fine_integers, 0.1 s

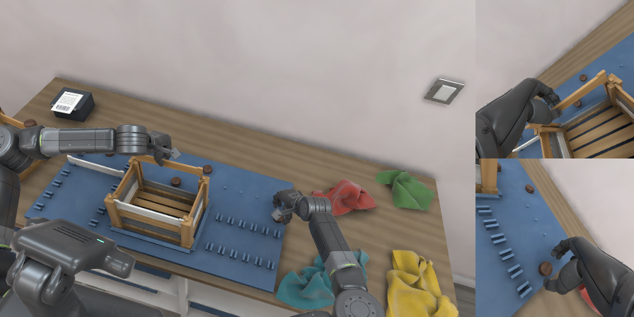R 568 -356 63, 0 0 -100, 87 49 0, 52, tips 15 13 124, 23 80 125, 7 80 125, -10 40 66, -22 39 60. L 537 45 215, 1 0 -100, -100 3 -1, 2, tips 16 -38 125, 24 -55 125, 7 -54 125, -10 -43 56, -22 -42 51. Base. Camera -29 -242 1003, 64 7 -77, 24 -96 11
56842,-35569,6271,-15794,-27155,4,5173,1487,1322,12424,2323,7972,12540,672,8019,12510,-1017,4036,6618,-2167,3930,5959,53742,4471,21537,-21817,22505,-202,150,1553,-3795,12521,2406,-5512,12544,671,-5377,12517,-1001,-4337,5567,-2188,-4168,5133,0,0,0

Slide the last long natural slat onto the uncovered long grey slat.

56845,-35565,6261,-15793,-27152,5,5180,1494,1331,12425,2320,7978,12537,668,7966,12533,-1021,4053,6607,-2142,3954,5885,53900,4546,21426,-21706,23183,179,0,1621,-4994,12158,2247,-4968,12368,584,-4610,12143,-1032,-4282,5578,-2136,-4119,5177,-3,-3,-1
